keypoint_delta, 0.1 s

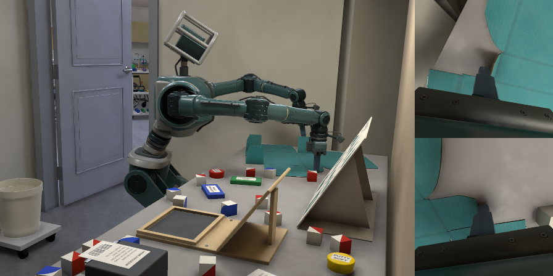R 448 446 1648, 1 100 -1, -8 0 -100, 0. L 477 389 2022, 21 98 0, -5 1 -100, 0. Base. Camera 1218, 1 19 98, 100 -3 0

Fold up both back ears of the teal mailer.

R500500500501500506500500497 L517499466464504501465504501 B500500500
